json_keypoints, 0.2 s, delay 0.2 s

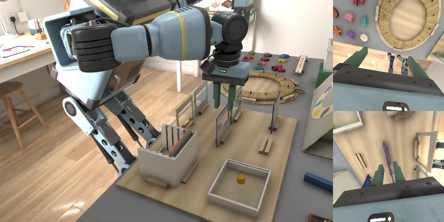R 560 -235 117, 0 0 -100, -100 0 0, 26. L 469 249 211, 0 0 -100, 0 -100 0, 110. Base. Camera 764 -897 474, -44 76 -48, 88 48 -5
{"right": {"points": [560.5, -235.6, 236.9, 583.3, -235.0, 116.8, 536.9, -235.2, 117.0]}, "left": {"points": [469.3, 249.4, 330.9, 469.4, 184.3, 210.9, 469.2, 314.3, 210.9]}, "base": [0.0, 0.0, 0.000]}

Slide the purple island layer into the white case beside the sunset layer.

{"right": {"points": [564.2, -235.9, 222.8, 587.0, -235.3, 102.7, 540.6, -235.4, 102.8]}, "left": {"points": [469.3, 249.5, 330.9, 469.4, 184.4, 210.9, 469.2, 314.4, 210.9]}}
